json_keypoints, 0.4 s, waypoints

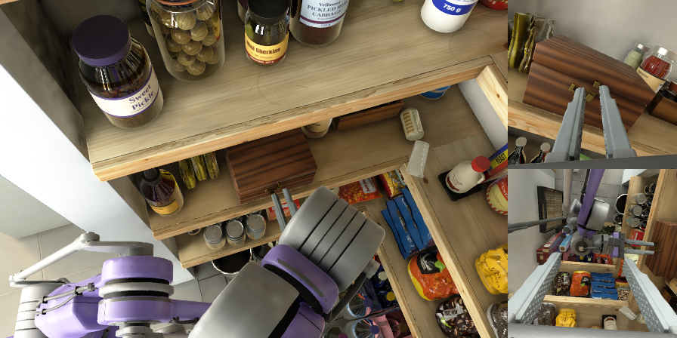R 406 77 357, 0 0 -100, 0 100 0, 80. L 467 284 73, 2 100 -6, 87 1 48, 18. Camera 316 17 952, 12 37 -92, 95 -30 0
{"right": {"points": [406.1, 76.9, 476.8, 406.1, 26.9, 356.8, 406.1, 126.9, 356.8]}, "left": {"points": [464.3, 164.4, 80.7, 483.2, 284.4, 82.1, 450.3, 283.9, 63.8]}}

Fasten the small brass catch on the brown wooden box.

{"right": {"points": [406.1, 77.0, 476.8, 406.1, 27.0, 356.8, 406.2, 127.0, 356.8]}, "left": {"points": [461.5, 164.8, 61.3, 472.5, 285.0, 74.5, 453.7, 284.4, 41.9]}}
